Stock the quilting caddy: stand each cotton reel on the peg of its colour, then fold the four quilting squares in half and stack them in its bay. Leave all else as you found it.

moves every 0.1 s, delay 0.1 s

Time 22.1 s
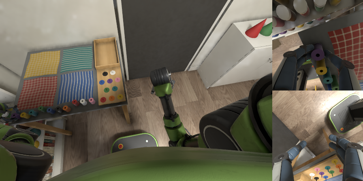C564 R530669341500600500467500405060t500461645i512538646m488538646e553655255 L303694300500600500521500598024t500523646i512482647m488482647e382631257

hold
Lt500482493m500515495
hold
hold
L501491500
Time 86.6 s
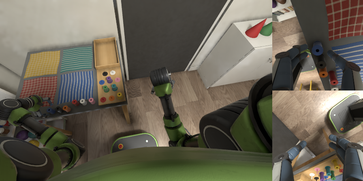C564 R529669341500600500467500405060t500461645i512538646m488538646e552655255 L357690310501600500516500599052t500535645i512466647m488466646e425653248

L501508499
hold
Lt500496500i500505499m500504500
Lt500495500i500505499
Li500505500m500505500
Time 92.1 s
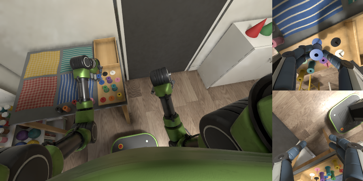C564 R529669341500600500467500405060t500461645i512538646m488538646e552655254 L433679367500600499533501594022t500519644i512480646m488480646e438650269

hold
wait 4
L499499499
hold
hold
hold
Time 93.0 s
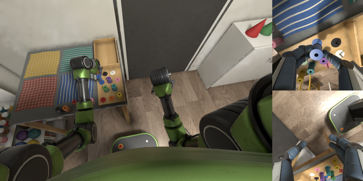C564 R529669341500600500467500405060t500461645i512538646m488538646e552655254 L433680367500600500533500594022t500519644i512480646m488480646e438650269

hold
L501500499
L501501499
L501503498
L501505498
L501506498
L500507499
L500507499
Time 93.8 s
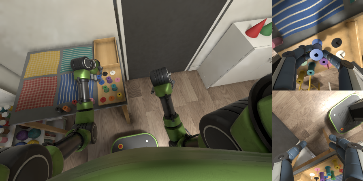C564 R529669341500600500467500405060t500461645i512538646m488538646e552655254 L433681367500600500533500594022t500519644i512480646m488480646e438650268

L500507499
L500507499
L500507499
L500507499
L500507499
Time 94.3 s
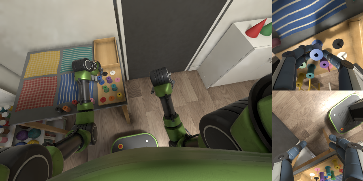C564 R529669341500600500467500405060t500461645i512538646m488538646e552655254 L433685367500600500533500594022t500519644i512480646m488480646e438650267

L500507499
L500507499
L500506499
L500506499
L500507499
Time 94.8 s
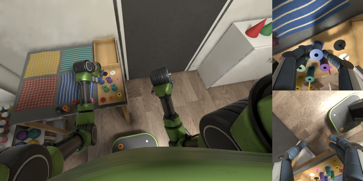C564 R529669341500600500467500405060t500461645i512538646m488538646e552655254 L433688367500600500533500594022t500519644i512480646m488480646e438651266

L500507499
L501507499
L501506499
L501505499
L500504499
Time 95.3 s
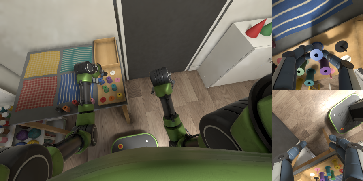C564 R529669341500600500467500405060t500461645i512538646m488538646e552655254 L433690367500600500533500594021t500519644i512480646m488481646e438651266

L500499499
hold
hold
hold
hold
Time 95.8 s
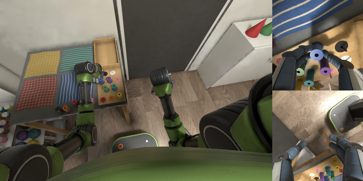C564 R529669341500600500467500405060t500461645i512538646m488538646e552655255 L433691367500600500533500594021t500519644i512481646m488481645e438651266

hold
Lt500486496m500512496
Lt500494498i500506498m500506498
Lt500501500i500499500m500499500
Lt500501500i500498500m500498500
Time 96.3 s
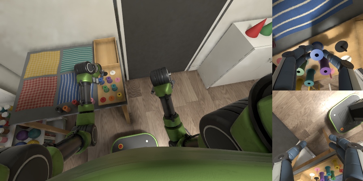C564 R529669341500600500467500405060t500461645i512538646m488538646e552655255 L433691367500600500533500594022t500520645i512481646m488481645e438651266

Lt500502500i500497500m500497500
Lt500503500i500496500m500496500
Lt500511500i500490500m500490500
Lt500513500i500488500m500488500
Lm500490501
hold
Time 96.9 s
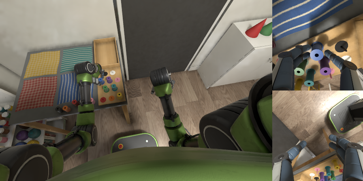C564 R529669341500600500467500405060t500461645i512538646m488538646e552655254 L433691367500600500533500594042t500530645i512471646m488471646e438651266

hold
hold
Li500500501
Lt500500501
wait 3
L500493499
L500485499
L500472499
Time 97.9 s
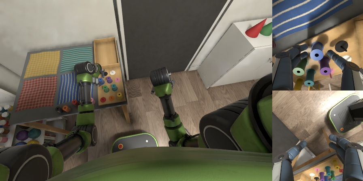C564 R529669341500600500467500405060t500461645i512538646m488538646e552655254 L433690367500600500533500594052t500535646i512466647m488466647e438651266

L498464498
L489462490500499500500
L477466480500498500500
L466478469500497500500
L458488463500496500500
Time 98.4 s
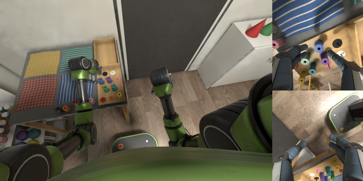C564 R529669341500600500467500405060t500461645i512538646m488538646e552655254 L430678364500600500532500595052t500535646i512466647m488466647e437650267

L455496460500496500500
L454499459500496500500
L454500459500496500500
L453500459
L453500459500497500500
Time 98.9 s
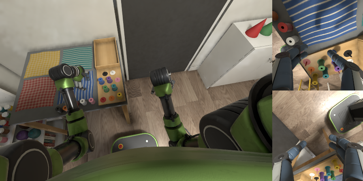C564 R529669341500600500467500405060t500461645i512538646m488538646e552655255 L411675347500600501526499596052t500535646i512466647m488466647e435653255

L453500459499496500500
L454500459499496500500
L454500459499496501500
L454500459500496501500
L453500459500496501500
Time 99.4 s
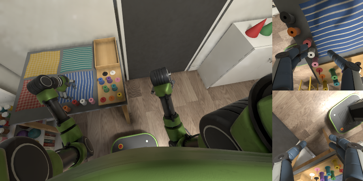C564 R529669341500600500467500405060t500461645i512538646m488538646e552655255 L394675333501600500522500598052t500535646i512466647m488466647e434654250

L453500459500496500500
L454501460500496500500
L460507465
L468514471
L480519481499499501500
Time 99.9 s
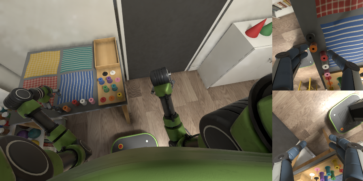C564 R529669341500600500467500405060t500461645i512538646m488538646e552655255 L375676317501600501517499599052t500535646i512466647m488466647e432654247

L490520490
L497514496
hold
hold
hold
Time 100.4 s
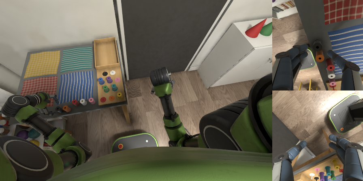C564 R529669341500600500467500405060t500461645i512538646m488538646e552655255 L370683312500600500516500599052t500535646i512466647m488466647e432654245

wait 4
L502499500
hold
hold
hold
L500499499
hold
L500500499
L500506499
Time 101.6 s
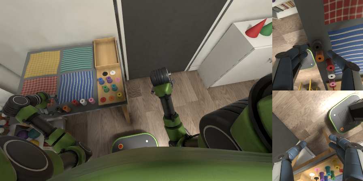C564 R529669341500600500467500405060t500461645i512538646m488538646e552655255 L370683312500600500516500599052t500535646i512466647m488466647e433654245

L500513498
L500519498
L500521499
L500522499
L501521499
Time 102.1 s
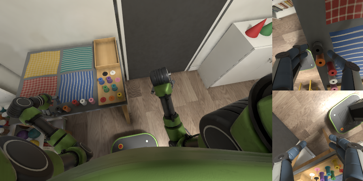C564 R529669341500600500467500405060t500461645i512538646m488538646e552655255 L370689312500600500516500599052t500535646i512466647m488466647e434655244

L501515499
hold
hold
Lt500495500i500505500m500504500
Lm500505500
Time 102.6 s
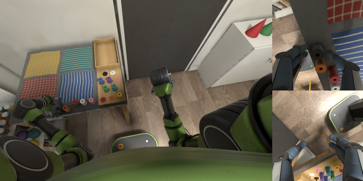C564 R529669341500600500467500405060t500461645i512538646m488538646e552655255 L370694312500600500516500599052t500535646i512466647m488466647e435655244

Lt500494500i500506500m500505500
Lt500494500i500506500m500505500
Lt500494500i500506500m500505500
Lt500494500i500506500m500505500
Lt500494500i500506500m500505500
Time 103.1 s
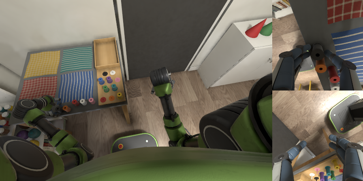C564 R529669341500600500467500405060t500461645i512538646m488538646e552655255 L370694312500600500516500599034t500525646i512475647m488474647e435655244

Lt500494500i500506500m500505500
Lt500494500i500506500m500505500
Lt500499500i500501500m500505500
Li500501499m500505500
Lt500491497i500507498m500505499
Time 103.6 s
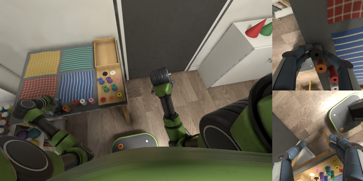C564 R529669341500600500467500405060t500461645i512538646m488538646e552655255 L370694312500600500516500599026t500522646i512478648m488479647e435655244

Lt500483494i500513496m500509497
Lt500483493m500509496
Lt500485494i500513496m500510496
hold
Lm500511496
